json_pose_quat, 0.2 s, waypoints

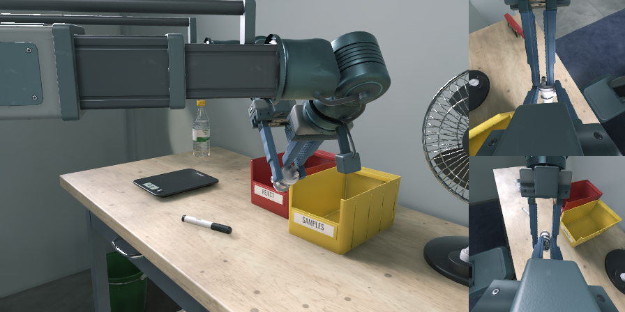R 629 -268 240, 33 67 -66, 90 -44 0, 12. L 630 -256 211, -22 -58 -78, -93 37 -1, 32. Camera 134 -717 425, 61 75 -27, 78 -63 1
{"right": {"position": [0.629, -0.268, 0.240], "rotation": [0.219, -0.774, -0.479, -0.350], "gripper": 0.012}, "left": {"position": [0.630, -0.256, 0.211], "rotation": [0.271, 0.527, -0.783, 0.190], "gripper": 0.032}}

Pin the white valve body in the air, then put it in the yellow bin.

{"right": {"position": [0.628, -0.269, 0.240], "rotation": [0.220, -0.774, -0.479, -0.349]}, "left": {"position": [0.629, -0.255, 0.210], "rotation": [0.270, 0.527, -0.783, 0.191], "gripper": 0.022}}
